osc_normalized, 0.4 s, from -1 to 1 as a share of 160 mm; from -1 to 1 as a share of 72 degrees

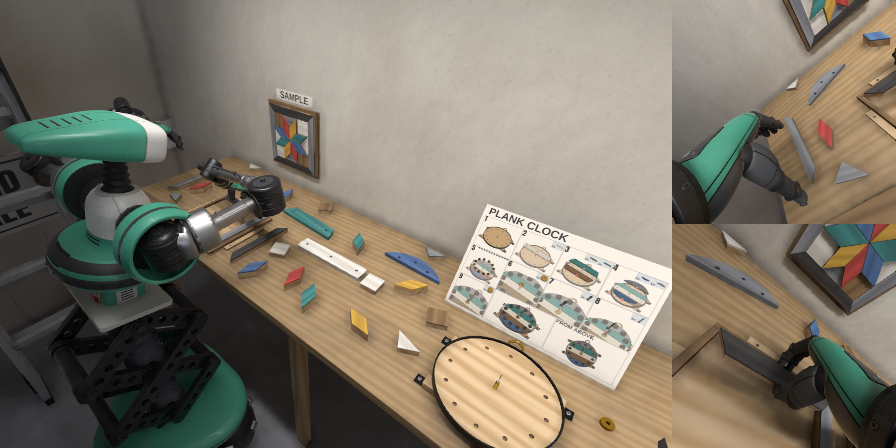R 494 85 32, 1 -1 -100, 100 -1 1, 25, tips 15 30 124, 24 70 125, 5 71 125, -10 43 56, -22 41 51. L 405 416 187, 1 0 -100, -100 0 -1, 96, tips 15 12 123, 21 -106 124, 4 -106 125, -13 -107 122, -28 -104 102. Base. Camera -170 -952 764, 63 53 -57, 65 -76 2

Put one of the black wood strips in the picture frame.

[0.006, -0.001, -0.008, 0.000, 0.000, 0.000, 0.52, -0.002, -0.054, 0.014, 0.005, 0.026, 0.005, 0.001, 0.029, 0.007, 0.000, 0.000, 0.000, 0.000, 0.000, 0.000, 0.000, 0.000, 0.000, 0.000, 0.000, 0.000, -1.00, 0.000, 0.000, 0.000, 0.000, 0.000, 0.000, 0.000, 0.000, 0.000, 0.000, 0.000, 0.000, 0.000, 0.000, 0.000, 0.000, 0.000, 0.000]
